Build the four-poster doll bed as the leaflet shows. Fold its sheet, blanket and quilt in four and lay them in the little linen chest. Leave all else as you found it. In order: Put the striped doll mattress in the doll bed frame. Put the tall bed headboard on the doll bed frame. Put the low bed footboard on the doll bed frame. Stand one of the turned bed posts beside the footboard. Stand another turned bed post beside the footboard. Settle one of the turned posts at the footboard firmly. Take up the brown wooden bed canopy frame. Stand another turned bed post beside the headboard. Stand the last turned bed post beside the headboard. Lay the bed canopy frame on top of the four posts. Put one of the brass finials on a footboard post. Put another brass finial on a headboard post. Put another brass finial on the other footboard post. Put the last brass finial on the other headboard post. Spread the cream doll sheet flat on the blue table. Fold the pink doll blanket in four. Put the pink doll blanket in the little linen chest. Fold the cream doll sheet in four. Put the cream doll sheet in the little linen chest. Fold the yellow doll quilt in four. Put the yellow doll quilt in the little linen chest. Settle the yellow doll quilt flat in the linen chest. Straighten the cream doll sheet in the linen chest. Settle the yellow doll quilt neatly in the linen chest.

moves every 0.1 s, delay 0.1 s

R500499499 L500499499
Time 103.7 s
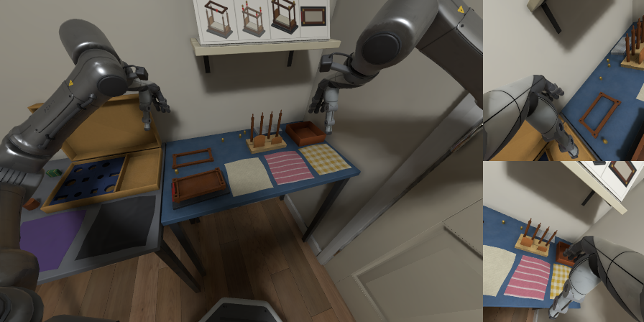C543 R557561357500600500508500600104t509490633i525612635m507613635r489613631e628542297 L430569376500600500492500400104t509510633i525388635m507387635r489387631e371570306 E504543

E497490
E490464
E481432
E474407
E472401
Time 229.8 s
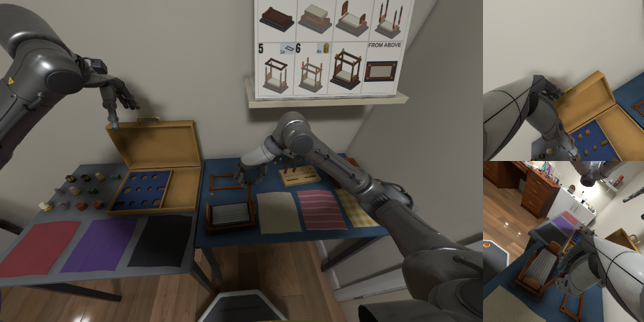C546 R507618336496600496401496486021t516533633i526569635m507571635r489544566e602607307 L411568365500600500506500400104t509510633i525388635m507387635r489387631e361569288 E496545

Rr500500503
Rr500500502
Rt500499500i500501500
hold
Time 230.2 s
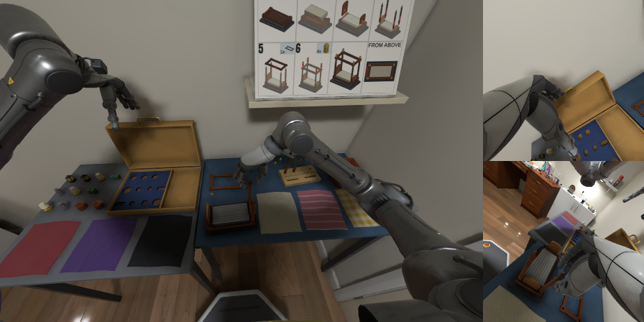C546 R507618336496600496401496486027t515529634i526572636m507572635r489544571e602607307 L411568365500600500506500400104t509510633i525388635m507387635r489387631e361569288 E496545

hold
hold
hold
hold
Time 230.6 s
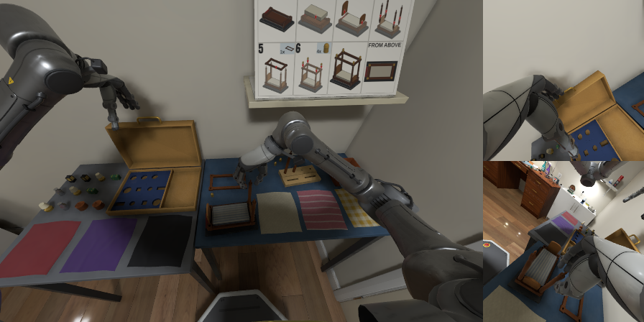C546 R507618336496600496401496486028t515529634i526573635m507572635r489544571e602607307 L411568365500600500506500400104t509510633i525388635m507387635r489387631e361569288 E496545

R501493500m500501500
R501486500t500499500i500501500m500502500
R501477499
R502473498t500499500i500501500
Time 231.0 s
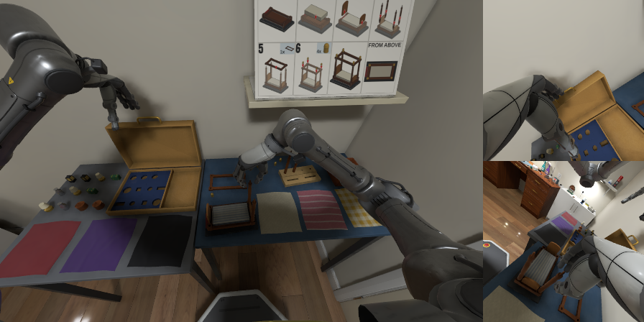C546 R508614336496600496401496486029t515528634i526573635m507574635r489544571e602605309 L411568365500600500506500400104t509510633i525388635m507387635r489387631e361569288 E496545

R511474499500502500500t500498500i500501500m500501500
R522481500499506500500i500501500
R533490501499509500500t500499500
R540498501500510501500e530501476
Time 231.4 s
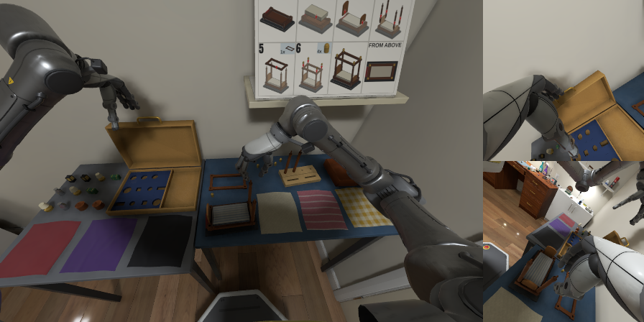C546 R513605336496600496400496492032t515526634i526574635m507575635r489544571e609600308 L411568365500600500506500400104t509510633i525388635m507387635r489387631e362569288 E496545

R541504502500512501500e530505471
R538508504499514501500e527506470
R533511506499516500500
R530513507499517500500
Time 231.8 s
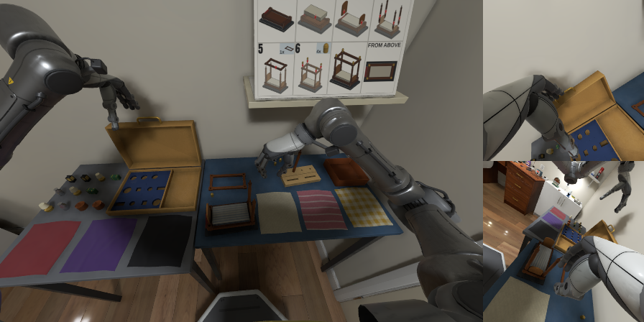C546 R529607337494600497401494510032t515526634i526575636m507575635r489544571e620602295 L411568365500600500506500400104t509510633i525388635m507387635r489387631e361569288 E496545

R529515508499517500500
R529515508499518500500
R529516508499518500500
R529515507500518500500
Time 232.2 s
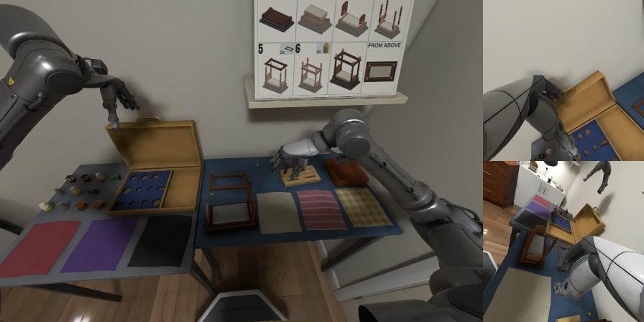C546 R540613341492600497406494534032t515526634i526575636m507575635r489544571e627605283 L411568365500600500506500400104t509510633i525388635m507387635r489387631e361569288 E496545

R528515508500517501500e509510473
R528515508500517501500e506511475
R528515509499518500500e505510477
R528514511499518500500
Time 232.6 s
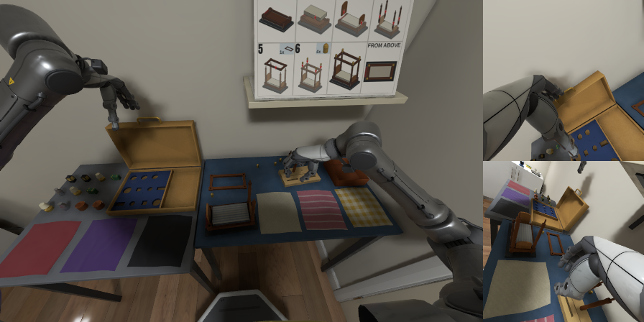C546 R552620345490599498418493556032t515526634i526575636m507575635r489544571e631608272 L411568365500600500506500400104t509510633i525388635m507387635r489387631e361569289 E496545

R527512513500518500500
R526512514500518500500
R525511515500518499500
R524510516501518499500
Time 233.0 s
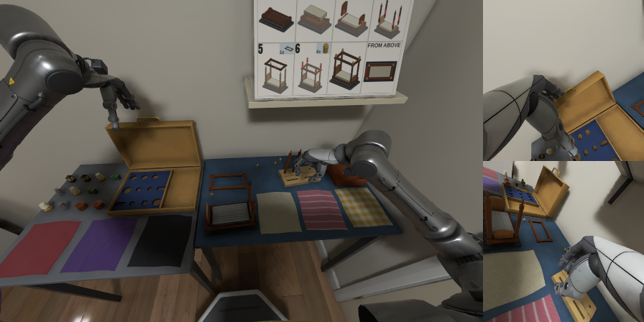C546 R563625350489599499435494576032t515526634i526575636m507575635r489544571e631611265 L411568365500600500506500400104t509510633i525388635m507387635r489387631e361569289 E496545

R524509517501518499500
R524508518501518499500
R523508518500518499500
R520508520500517500500
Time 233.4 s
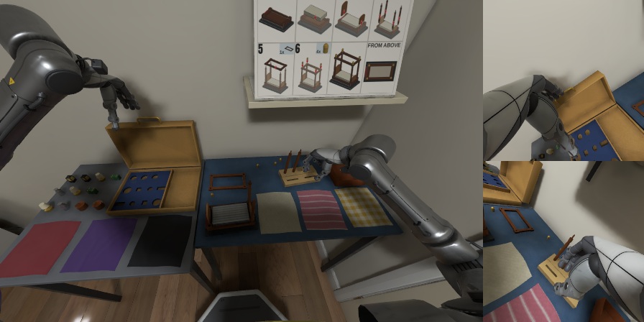C546 R573629358490599502456494590032t515526634i526575636m507575635r489544571e630614263 L411568365500600500506500400104t509510633i525388635m507387635r489387631e361569289 E496545

R512507525501513500500
R504505532501508499500e484507524
R495503536e481504532
R489501537
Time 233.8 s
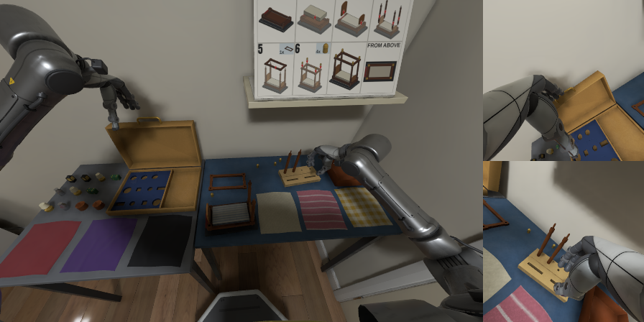C546 R578632369490599503471494596032t515526634i526575636m507575635r489544571e624617271 L411568366500600500506500400104t509510633i525388635m507387635r489387631e361569289 E496545

R488499533
R489499527
R492499520
R494499515
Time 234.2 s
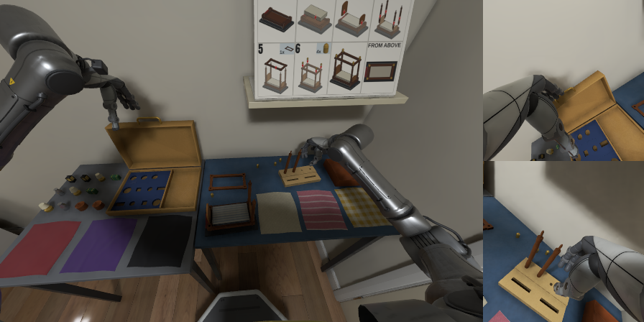C546 R574633382491600503471494595032t515526634i526575636m507575635r489544571e619616281 L411569365500600500506500400104t509510633i525388635m507387635r489387631e361569288 E496545

R496499508
hold
R500499499
hold
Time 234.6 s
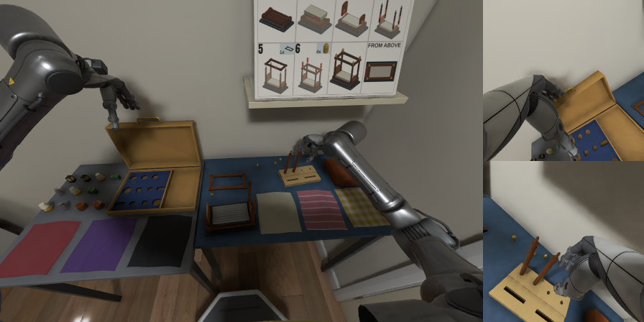C546 R573633385491600504471494595032t515526634i526575636m507575635r489544571e618616283 L411568365500600500506500400104t509510633i525388635m507387635r489387631e361569288 E496545

L501500499
L507504499e500497501
L513509499500500499500e499494500
L520513499e502500503
L525517500t500499500r500501500e507509508
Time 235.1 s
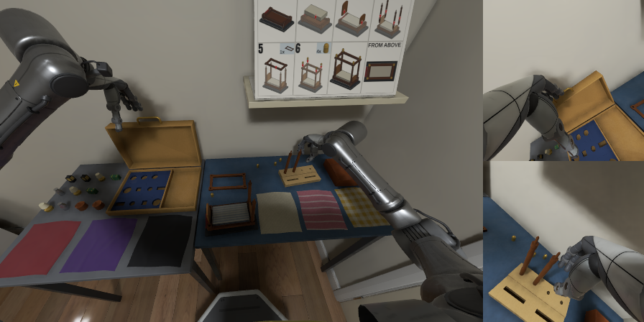C546 R573633385491600504471494595032t515526634i526575636m507575635r489544571e618616283 L414571365501600500506500400104t509510633i525388635m507387635r489387631e361568288 E496545

L530521500500500498500i500501500m500501500
L534524500m500501500
L536525500501500498500
L537525500501500498500
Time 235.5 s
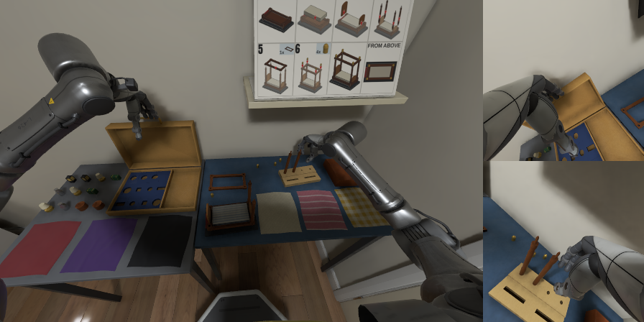C546 R573633385491600504471494595032t515526634i526575636m507575635r489544571e618616283 L427580366502600500506499400104t509509633i525389635m507388635r489388631e367575294 E496545

L536525500
L536526500500500498500m500501500r500501500
L537527500500501498500
L537526500500501498500i500501500
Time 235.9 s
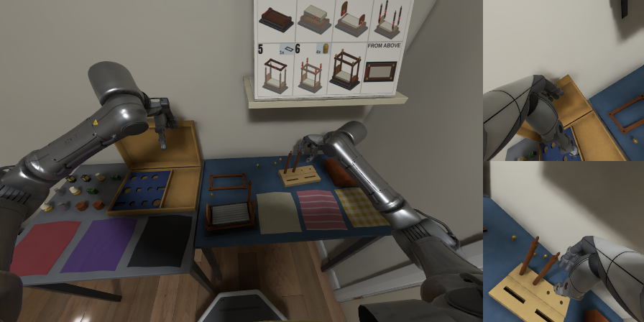C546 R573633385491600504471494595032t515526634i526575636m507575635r489544571e618616283 L442591366505600500506500400104t509509633i525389635m507389635r489388631e375583299 E496545

L536526500500500498500
L536526501501500498500t500499500
L536526501501500498500
L535526500500500498500m500501500r500501500
